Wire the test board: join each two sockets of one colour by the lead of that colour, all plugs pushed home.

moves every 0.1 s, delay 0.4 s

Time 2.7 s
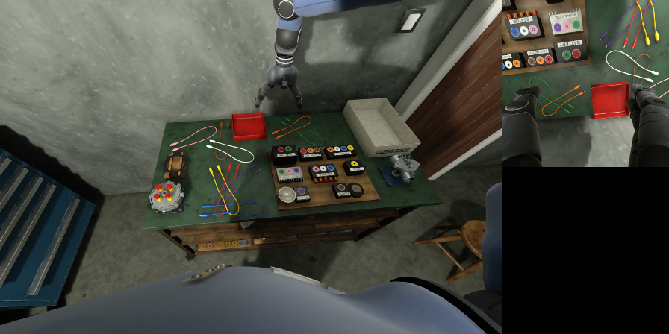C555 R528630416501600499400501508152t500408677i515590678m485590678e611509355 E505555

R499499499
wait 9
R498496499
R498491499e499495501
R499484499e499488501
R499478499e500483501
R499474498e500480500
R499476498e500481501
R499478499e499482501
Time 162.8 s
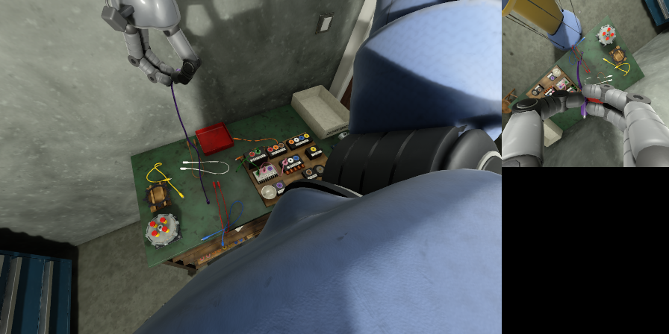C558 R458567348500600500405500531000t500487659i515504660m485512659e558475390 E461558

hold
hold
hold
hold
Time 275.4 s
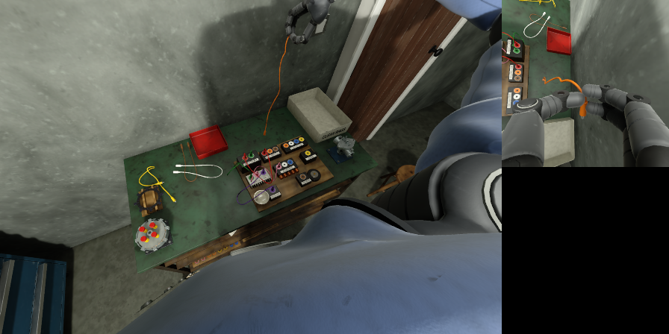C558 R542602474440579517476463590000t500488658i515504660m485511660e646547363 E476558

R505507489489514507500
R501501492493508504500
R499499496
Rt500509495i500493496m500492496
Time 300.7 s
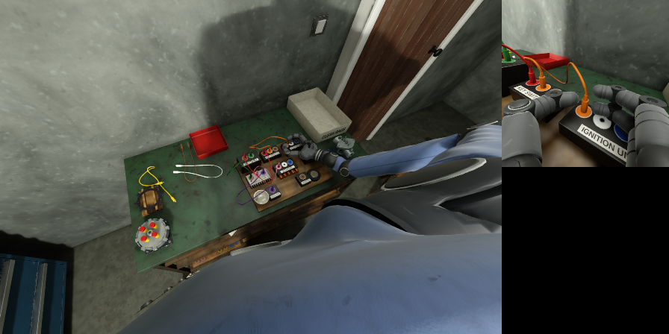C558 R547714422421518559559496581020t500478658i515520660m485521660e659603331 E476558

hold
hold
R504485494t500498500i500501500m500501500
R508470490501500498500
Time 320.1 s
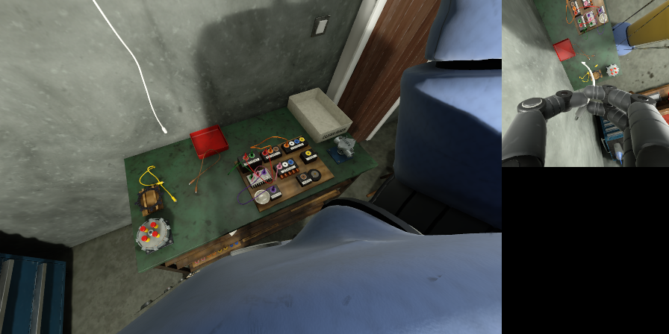C558 R413516376500600500500500400000t500492659i515507656m485513661e519433329 E476558

Rm500485492
R500500499
hold
R499499499
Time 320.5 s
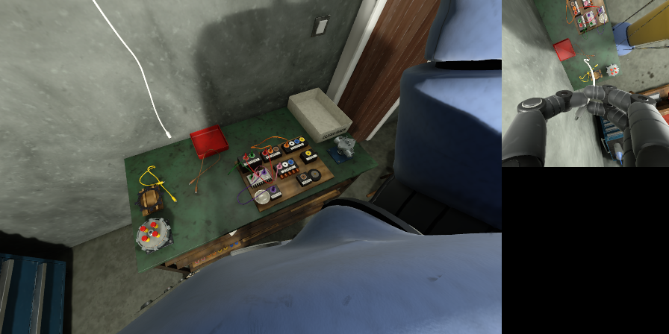C558 R413516376500600500500500400000t500492659i515507656m485513661e519433329 E476558

hold
hold
hold
hold
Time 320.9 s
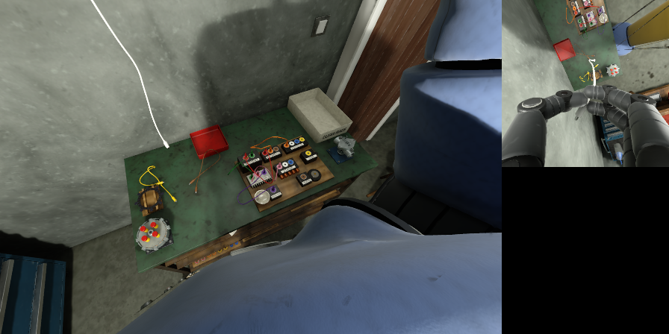C558 R413516377500600500500500400000t500492659i515507656m485513661e519433330 E476558

hold
hold
hold
hold
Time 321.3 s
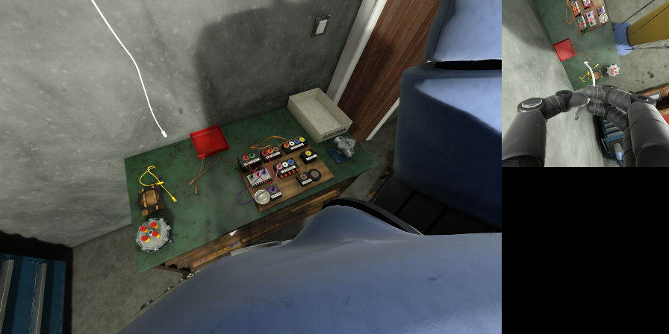C558 R413516377500600500500500400000t500492659i515507656m485513661e519433330 E476558

hold
hold
hold
hold
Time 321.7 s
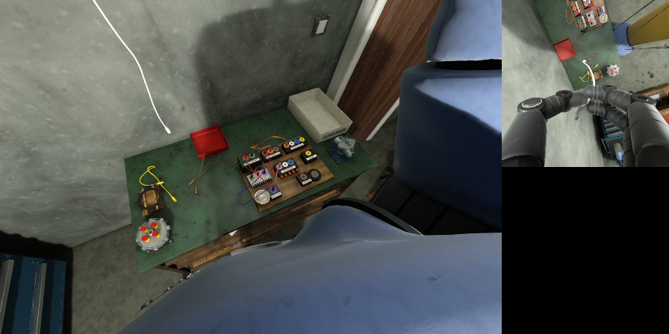C558 R413516377500600500500500400000t500492659i515507656m485513661e519433330 E476558

hold
Rt500511493
hold
hold
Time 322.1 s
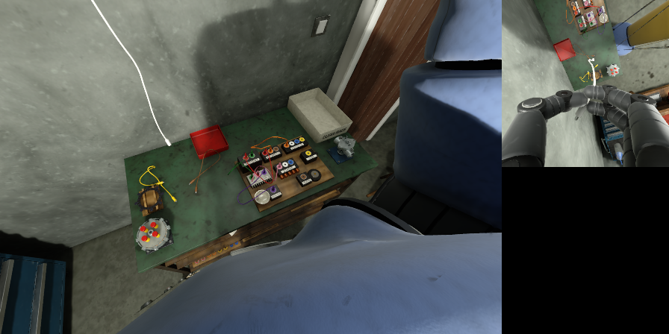C558 R413516377500600500500500400000t500492659i515507656m485513661e519433330 E476558

hold
hold
hold
hold
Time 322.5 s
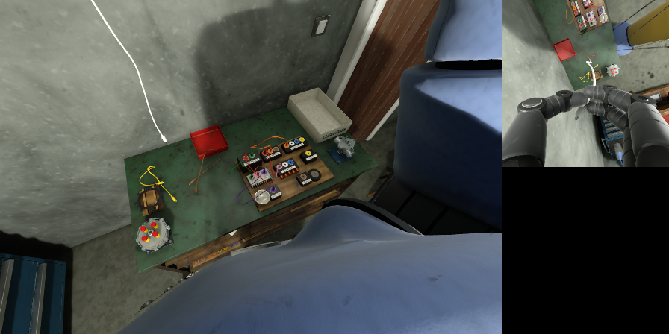C558 R413516377500600500500500400000t500492660i515507656m485513661e519433330 E476558

hold
hold
hold
hold
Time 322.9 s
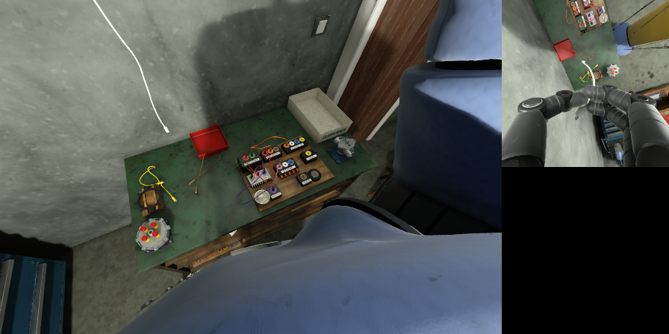C558 R413516377500600500500500400000t500492660i515507656m485513661e519433330 E476558

hold
hold
hold
hold
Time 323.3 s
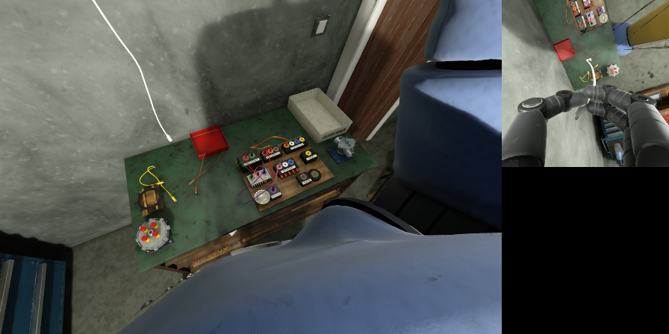C558 R413516377500600500500500400000t500492660i515507656m485513661e519433330 E476558

hold
hold
hold
hold
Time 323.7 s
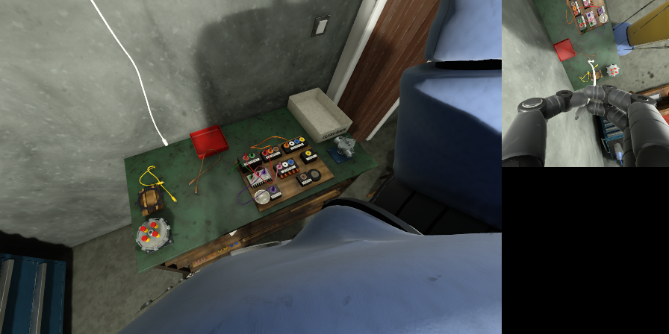C558 R413516377500600500500500400000t500492660i515507656m485513661e519433330 E476558

hold
hold
hold
hold
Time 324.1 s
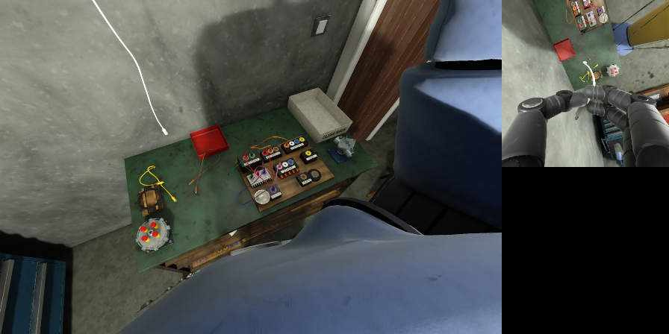C558 R413516377500600500500500400000t500492660i515507656m485513661e519433330 E476558

hold
hold
hold
hold
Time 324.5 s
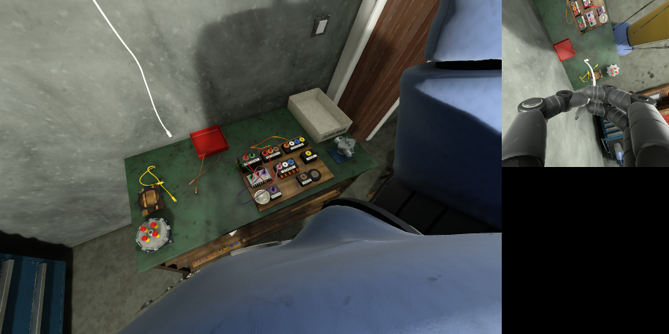C558 R413516377500600500500500400000t500492660i515507656m485513661e519433330 E476558

hold
hold
hold
hold
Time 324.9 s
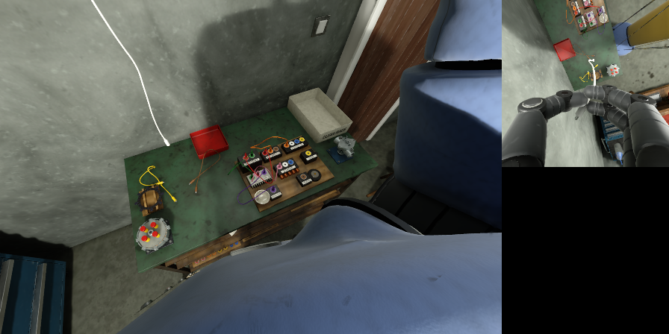C558 R413516377500600500500500400000t500492660i515507656m485513661e519433330 E476558

hold
hold
hold
hold
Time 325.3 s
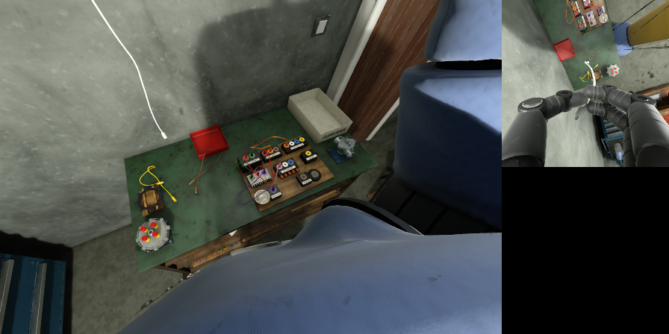C558 R413516377500600500500500400000t500492660i515507656m485513661e519433330 E476558

hold
hold
hold
hold
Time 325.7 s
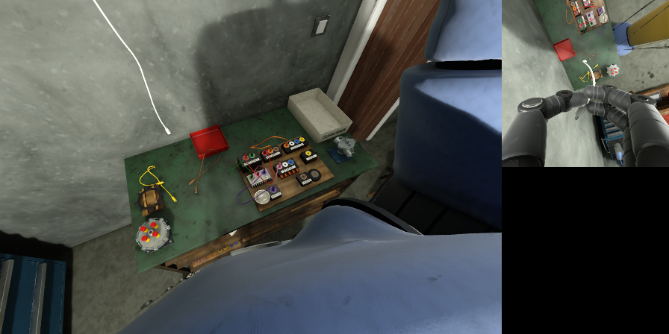C558 R413516377500600500500500400000t500492660i515507656m485513661e519433330 E476558

hold
hold
hold
hold
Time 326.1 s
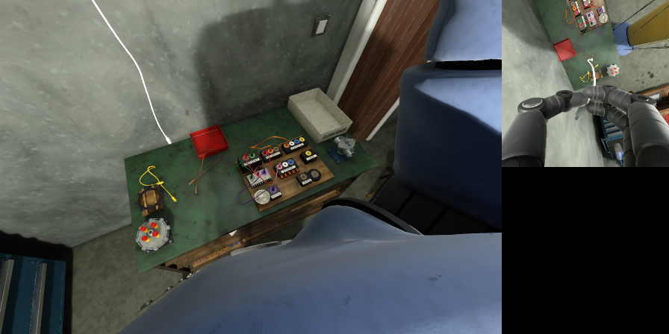C558 R413516377500600500500500400000t500492660i515507656m485513661e519433330 E476558

R499501498
R497514499500498500500
R495530500500494500500
R492546502500484500500
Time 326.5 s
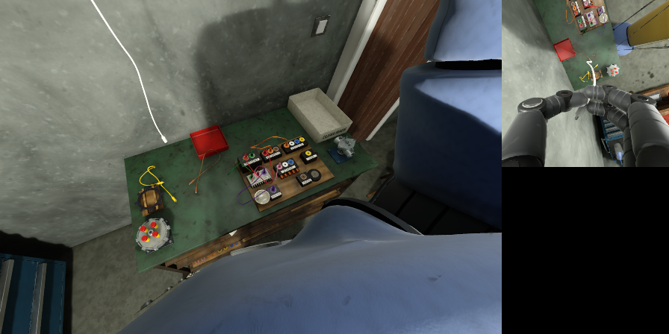C558 R413516377500600500500500400000t500492660i515507656m485513661e519433330 E476558

R489556504500474500500
R487561505500467500500e489519522
R487563505500462500500e487518519
R489564506501457501500e486519518
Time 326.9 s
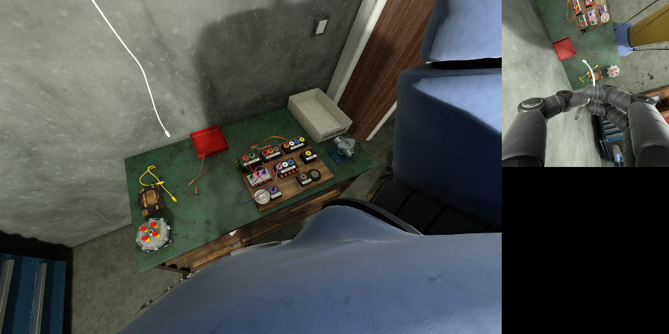C558 R412523377500600500505500400000t500492660i515507656m485513661e519436335 E476558

R492563510501455501500e486519517
R496563514501452501500e483520516
R498562517501451501500e482520513
R498558521500450501500e478520511
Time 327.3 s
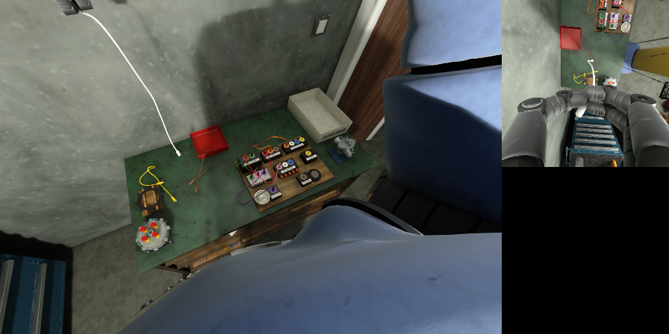C558 R408546380501600500544499410000t500492660i515507656m485513661e514444343 E476558

R496549525500451501500e476518507
R495538528501452501500
R494526530502455501500
R494521528501459501500e485523513
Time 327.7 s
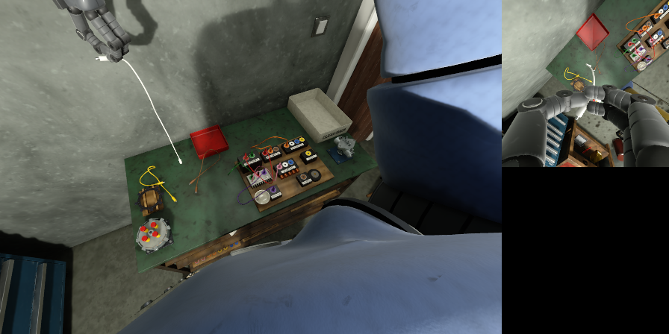C558 R405579387501600500595499469000t500492660i515507656m485513661e507452349 E476558

R496520525501462501500e494531525
R499516522501467501500e499528525
R501510514501474501500e501520518
R506509493501484500500e510514517
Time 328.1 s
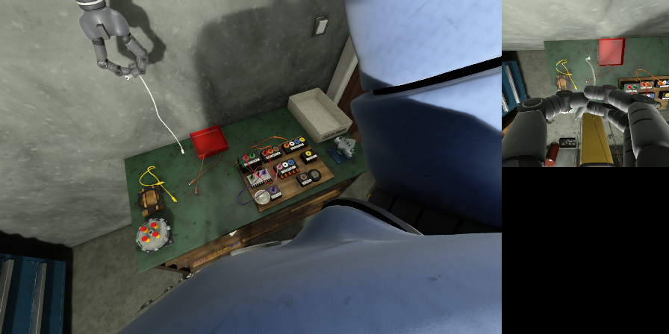C558 R403597399501600499592499540000t500492660i515507656m485513661e496458349 E476558

R512511471e521513521
R517514457e530518529
R521519450e534529536
R522521449e527524527
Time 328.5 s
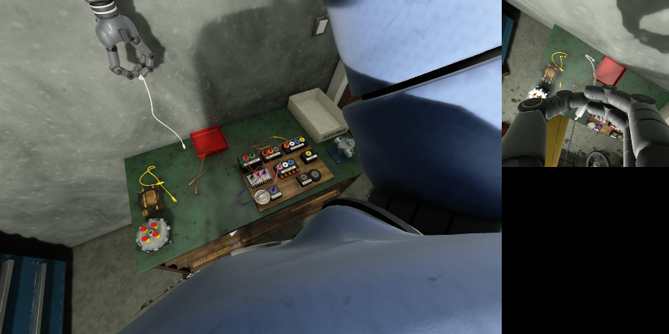C558 R402604408500600499564500577000t500492660i515507656m485513661e496468358 E476558

R522523449
R519524447
R516526447
R515530449
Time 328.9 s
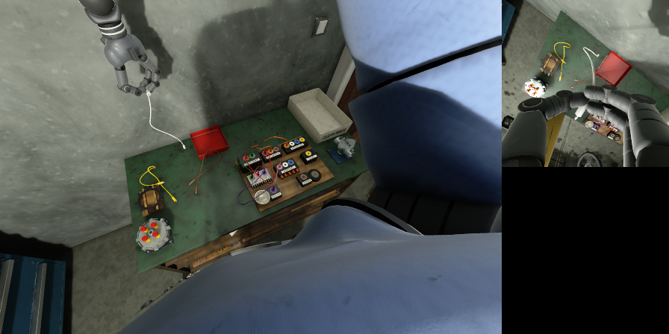C558 R410612393500600501556500583000t500493660i515507656m485513661e509475370 E476558

R514535452e494518509
R512538455499500500500e488521508
R509540457e483525508
R507543458e478530508
